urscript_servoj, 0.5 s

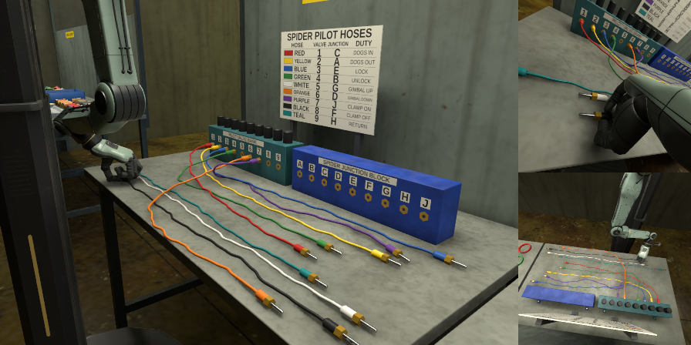R joints -115 -16 97 -37 -100 128, 113 258 0, 8 13 -99, 98 -19 5, 8, tips 22 37 129, 24 76 130, 8 52 89, -13 48 80. Torso joints 813. Base. Camera 62 -1089 415, 36 89 -29, 93 -38 0
servoj([-2.0080, -0.2742, 1.6955, -0.6386, -1.7416, 2.2330])
rq_move(238)
set_thumb([0.022, 0.037, 0.129])
set_index([0.024, 0.076, 0.130])
set_middle([0.008, 0.052, 0.089])
set_ring([-0.013, 0.048, 0.080])
set_torso([0.813])
set_base([0.000, 0.000, 0.0000])

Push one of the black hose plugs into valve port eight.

servoj([-2.0070, -0.2715, 1.6938, -0.6366, -1.7469, 2.2386])
rq_move(245)
set_thumb([0.023, 0.038, 0.127])
set_index([0.024, 0.070, 0.129])
set_middle([0.008, 0.052, 0.086])
set_ring([-0.013, 0.048, 0.076])
